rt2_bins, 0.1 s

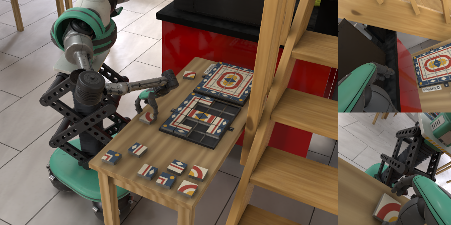R 331 -247 39, 0 0 -100, -91 42 0, 62, tips 15 8 124, 24 85 126, 7 86 126, -10 40 66, -22 39 59. L 478 275 382, 0 0 -100, -100 0 0, 96, tips 15 12 123, 21 -106 124, 4 -106 125, -13 -107 122, -28 -104 102. Camera 624 -1619 1081, -12 79 -60, 99 15 1

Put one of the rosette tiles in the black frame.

0 129 128 125 128 128 128 89 128 128 128 128 128 128 128 128 128 128 128 128 128 128 128 128 128 128 128 128 128 0 128 128 128 128 128 128 128 128 128 128 128 128 128 128 128
